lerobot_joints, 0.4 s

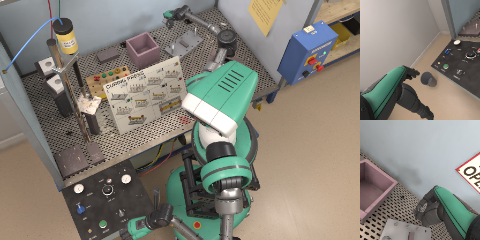R joints 92 129 -97 75 85 -42 17, 107 -845 175, 2 -5 -100, 41 -91 5, 0, tips 15 36 124, 16 56 125, 7 45 63, -11 42 56, -22 42 51. L joints 11 55 18 137 56 -98 29, 410 314 254, 0 0 -100, -100 0 0, 96, tips 15 12 123, 21 -106 124, 4 -106 125, -13 -107 122, -28 -104 102. Torso joints 245. Base. Camera 366 724 1758, -12 -50 -86, -99 17 4
{"right_j1.pos": 92.1, "right_j2.pos": 129.3, "right_j3.pos": -96.6, "right_j4.pos": 75.4, "right_j5.pos": 84.7, "right_j6.pos": -41.9, "right_j7.pos": 16.9, "right_grip.pos": 0, "right_thumb_x.pos": 14.8, "right_thumb_y.pos": 36.5, "right_thumb_z.pos": 124.2, "right_index_x.pos": 16.0, "right_index_y.pos": 55.9, "right_index_z.pos": 125.5, "right_middle_x.pos": 6.9, "right_middle_y.pos": 44.7, "right_middle_z.pos": 63.1, "right_ring_x.pos": -10.5, "right_ring_y.pos": 42.4, "right_ring_z.pos": 55.9, "right_little_x.pos": -22.0, "right_little_y.pos": 41.7, "right_little_z.pos": 51.3, "left_j1.pos": 11.5, "left_j2.pos": 54.6, "left_j3.pos": 17.7, "left_j4.pos": 136.8, "left_j5.pos": 55.8, "left_j6.pos": -98.5, "left_j7.pos": 28.6, "left_grip.pos": 100, "left_thumb_x.pos": 15.0, "left_thumb_y.pos": 12.0, "left_thumb_z.pos": 123.1, "left_index_x.pos": 21.1, "left_index_y.pos": -105.7, "left_index_z.pos": 124.2, "left_middle_x.pos": 4.0, "left_middle_y.pos": -106.2, "left_middle_z.pos": 125.3, "left_ring_x.pos": -12.6, "left_ring_y.pos": -106.9, "left_ring_z.pos": 121.5, "left_little_x.pos": -28.2, "left_little_y.pos": -104.4, "left_little_z.pos": 102.2, "t1.pos": 245.4, "forward.pos": 0.0, "left.pos": 0.0, "turn_left.pos": 0.0}

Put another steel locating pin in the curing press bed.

{"right_j1.pos": 98.2, "right_j2.pos": 126.8, "right_j3.pos": -104.8, "right_j4.pos": 58.5, "right_j5.pos": 89.2, "right_j6.pos": -38.3, "right_j7.pos": 11.0, "right_grip.pos": 0, "right_thumb_x.pos": 15.9, "right_thumb_y.pos": 49.1, "right_thumb_z.pos": 119.9, "right_index_x.pos": 18.1, "right_index_y.pos": 43.8, "right_index_z.pos": 121.2, "right_middle_x.pos": 6.8, "right_middle_y.pos": 44.7, "right_middle_z.pos": 62.9, "right_ring_x.pos": -10.8, "right_ring_y.pos": 42.7, "right_ring_z.pos": 55.5, "right_little_x.pos": -21.2, "right_little_y.pos": 40.8, "right_little_z.pos": 52.1, "left_j1.pos": 11.5, "left_j2.pos": 54.6, "left_j3.pos": 17.6, "left_j4.pos": 136.8, "left_j5.pos": 55.7, "left_j6.pos": -98.5, "left_j7.pos": 28.6, "left_grip.pos": 100, "left_thumb_x.pos": 15.0, "left_thumb_y.pos": 12.0, "left_thumb_z.pos": 123.1, "left_index_x.pos": 21.1, "left_index_y.pos": -105.7, "left_index_z.pos": 124.2, "left_middle_x.pos": 4.0, "left_middle_y.pos": -106.2, "left_middle_z.pos": 125.3, "left_ring_x.pos": -12.6, "left_ring_y.pos": -106.9, "left_ring_z.pos": 121.5, "left_little_x.pos": -28.2, "left_little_y.pos": -104.4, "left_little_z.pos": 102.2, "t1.pos": 245.4, "forward.pos": 0.0, "left.pos": 0.0, "turn_left.pos": 0.0}
